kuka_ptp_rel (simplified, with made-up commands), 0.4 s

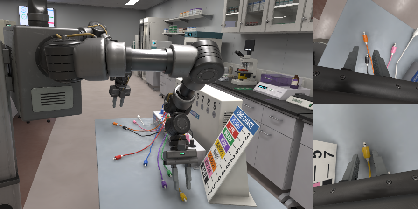R joints 95 29 -139 111 -73 -6 100, 397 -394 39, -17 -44 -88, -94 35 0, 31. L joints 107 27 -129 107 -74 0 72, 500 325 136, 2 32 -95, 100 -6 0, 32. Torso joints 815. Base. Camera -117 -952 519, 55 79 -25, 83 -56 5

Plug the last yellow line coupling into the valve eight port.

R: PTP_REL {A1 -2.27, A2 0.72, A3 -0.91, A4 -1.37, A5 1.57, A6 -2.53, A7 -1.68}
L: PTP_REL {A1 0.12, A2 -0.02, A3 0.04, A4 0.09, A5 -0.07, A6 0.09, A7 0.08}
SET_torso({t1 -0.8})
